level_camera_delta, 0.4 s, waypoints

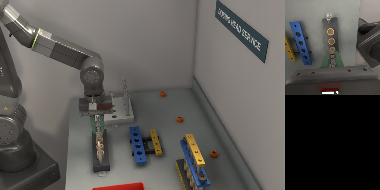R -171 716 971, 0 100 0, -99 0 -15, 17. Camera 809, -1 51 86, 100 2 0

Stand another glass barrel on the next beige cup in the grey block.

R500498500500500500514
